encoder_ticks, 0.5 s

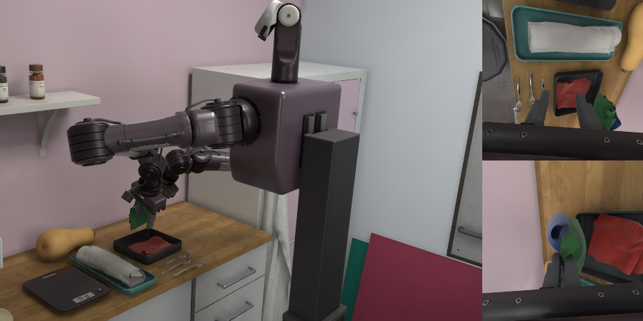R joints 33 16 -56 92 -18 -75 -19, 573 6 1057, 62 0 -79, -79 -6 -62, 5. L joints 78 62 -100 127 -55 -30 55, 416 164 1073, 35 -17 -92, 94 3 35, 40. Torso joints 941. Base. Camera -739 1156 1708, 60 -75 -27, -77 -64 6
2425,2228,1408,3095,1848,1191,1832,5,2935,2752,905,3495,1417,1708,2674,40,941,0,0,2048

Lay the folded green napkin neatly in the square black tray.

2453,2201,1382,3049,1862,1206,1832,5,2935,2752,905,3495,1417,1708,2674,40,941,0,0,2048
